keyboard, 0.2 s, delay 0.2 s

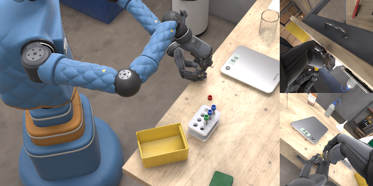R 137 1320 1179, 3 100 1, 88 -2 -47, 0, tips 20 42 121, 24 56 123, 6 56 123, -14 43 56. L 150 1379 1181, 95 3 -32, 31 -33 89, 0, tips 27 -50 119, 25 -60 123, 6 -33 82, -13 -48 117. Camera 1409, -6 78 62, 100 7 0

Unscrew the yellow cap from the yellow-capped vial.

R> f1 s1 q6
